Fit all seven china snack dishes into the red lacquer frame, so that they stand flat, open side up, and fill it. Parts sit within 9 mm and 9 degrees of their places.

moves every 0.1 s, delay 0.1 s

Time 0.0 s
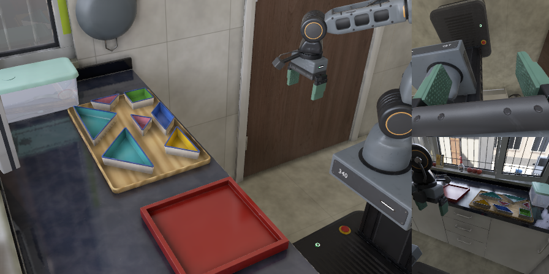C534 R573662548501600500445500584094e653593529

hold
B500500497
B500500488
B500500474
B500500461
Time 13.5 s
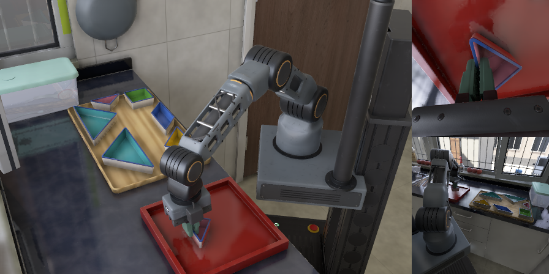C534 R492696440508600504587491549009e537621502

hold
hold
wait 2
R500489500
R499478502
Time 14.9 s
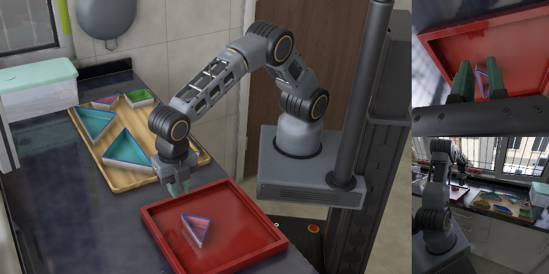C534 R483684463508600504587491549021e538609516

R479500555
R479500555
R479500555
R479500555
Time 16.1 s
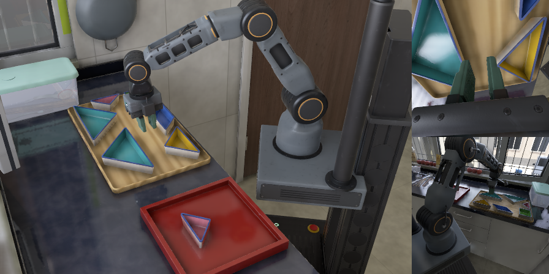C534 R457683532508600504587491549021e531605543

R479501555
R480501553
R480501554
R480501554501500500500
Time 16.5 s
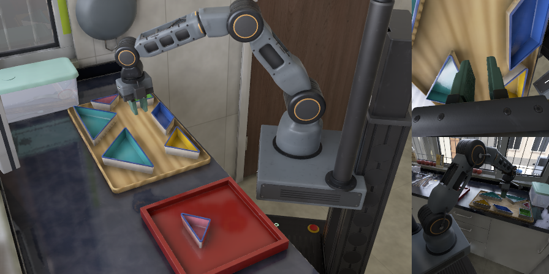C534 R448683556508600504587491549021e525609551

R479502555
R480504554
R482506550
R484507543
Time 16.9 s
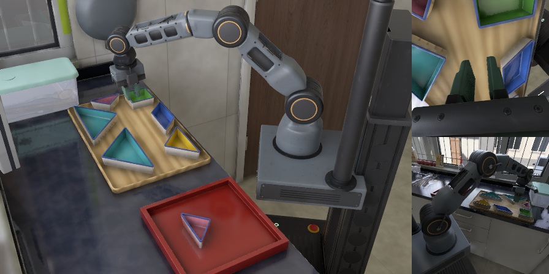C534 R439684579508600504587491549021e516618561

R486509534
R491510524
R495506512
hold
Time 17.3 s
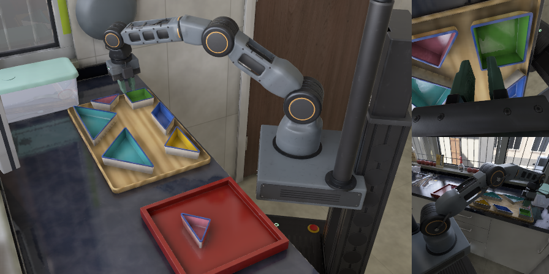C534 R434688594508600504587491549021e510628568

hold
hold
R500500500
R500501500
R500509500
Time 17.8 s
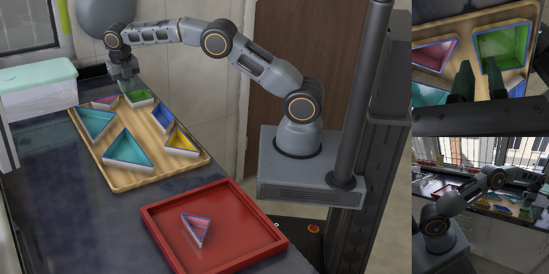C534 R433688595508600504587491549021e510629569

R500517500
R500521500
R500518500500500501500
R500514500
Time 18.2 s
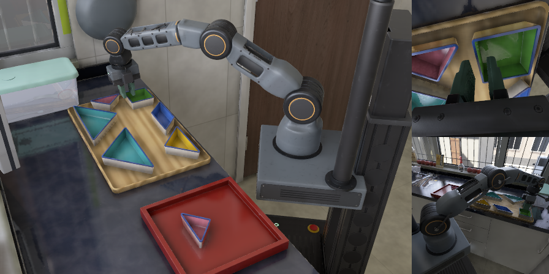C534 R433694595508600504587491549021e509631569

R500509500
R500505500
hold
hold
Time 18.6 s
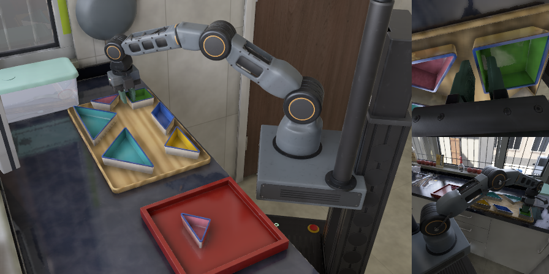C534 R433699595507600504587491549021e509631569

R500500500500500500479
hold
hold
hold
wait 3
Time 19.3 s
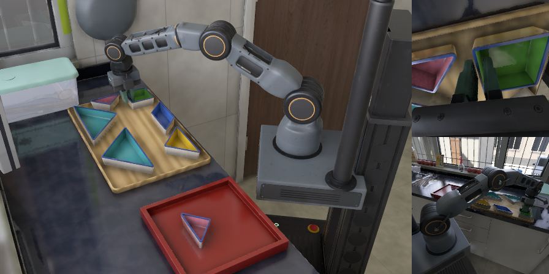C534 R433699595507600504587491549008e509631569

hold
hold
hold
R500493500
R500485500
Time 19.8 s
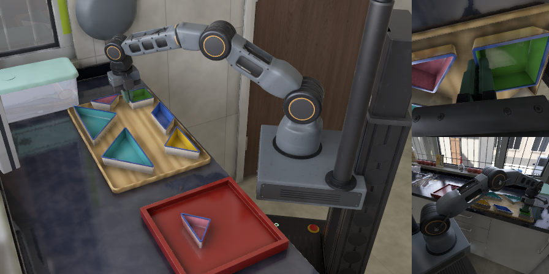C534 R433699595508600504587491549003e509631569

R500475500
R501472498
R504474492501502500500
R507480483501503500500
